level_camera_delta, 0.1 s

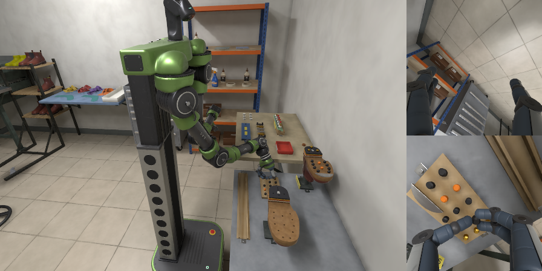R 350 887 1045, 0 100 1, -73 -1 68, 4, tips 0 -11 129, 12 9 130, -12 11 131. L 21 819 1535, 6 88 47, -79 33 -52, 126, tips 0 75 145, 12 -74 147, -12 -74 147. Base. Camera 1703, -2 48 88, 100 3 0

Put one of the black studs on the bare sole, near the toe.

R507452454500502500496t500502499i500498499m500498499 L500500500500500500500 B500500500
